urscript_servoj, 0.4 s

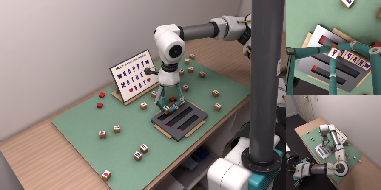R joints 137 45 -102 113 -67 91 -24, 477 -119 67, 0 0 -100, -1 -100 0, 19, tips 0 -13 197, 16 7 199, -16 8 199. Torso joints 152. Base. Camera 17 447 780, 54 -52 -66, -69 -72 0
servoj([2.3884, 0.7922, -1.7836, 1.9686, -1.1643, 1.5911, -0.4247])
rq_move(227)
set_thumb([0.000, -0.013, 0.197])
set_index([0.016, 0.007, 0.199])
set_middle([-0.016, 0.008, 0.199])
set_torso([0.152])
set_base([0.000, 0.000, 0.0000])

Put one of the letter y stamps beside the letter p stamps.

servoj([2.3663, 0.7649, -1.8030, 1.9854, -1.2025, 1.5817, -0.3920])
rq_move(248)
set_thumb([0.000, -0.007, 0.196])
set_index([0.002, 0.002, 0.194])
set_middle([-0.002, 0.003, 0.194])
set_base([0.000, 0.000, -0.0001])
